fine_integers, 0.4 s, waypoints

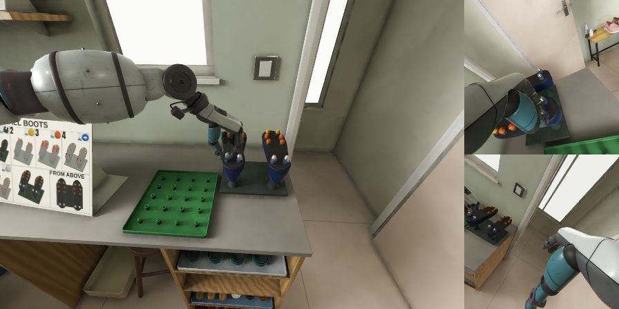R 469 -432 470, 0 0 -100, 100 0 0, 119, tips 21 -14 152, 30 130 154, 6 130 155. L 713 46 175, 1 -1 -100, -21 98 -2, 2, tips 22 -42 153, 24 -74 154, 9 -55 79. Base. Head 3 36. Camera 243 5 515, 81 4 -59, 5 -100 0
46851,-43236,46961,22182,22188,-14,11900,2128,-1360,15190,2995,12960,15360,574,13026,15451,71294,4638,17529,-3268,31110,-231,162,2200,-4248,15296,2401,-7367,15430,882,-5534,7900,0,0,0,528,6278

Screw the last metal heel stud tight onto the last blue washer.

46881,-43289,46930,22186,22198,-5,11900,2124,-1353,15192,2996,12954,15362,572,13022,15453,71191,4321,17430,8292,30301,-157,50,2485,-6123,14672,2723,-5540,14791,881,-5537,7892,-6,-8,-1,530,6278
